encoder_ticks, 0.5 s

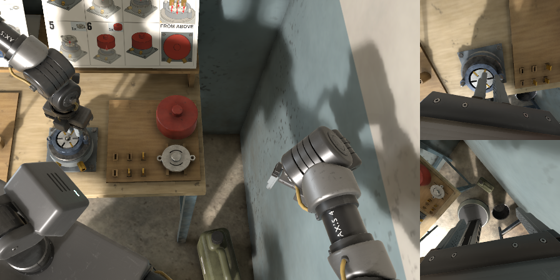R joints -16 140 35 117 -72 46 147, 401 -373 342, 0 0 -100, 0 -100 0, 110. L joints 118 29 -121 136 -61 5 17, 388 212 99, 0 0 -100, 10 -100 0, 15. Torso joints 650. Camera 17 -257 1210, 43 11 -90, 44 -89 10
1871,3638,2448,3380,1224,2570,3725,110,3387,2377,666,3595,1352,2105,2245,15,650

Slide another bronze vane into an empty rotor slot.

1871,3638,2449,3381,1224,2571,3725,110,3346,2173,712,3525,1386,2100,2561,17,650
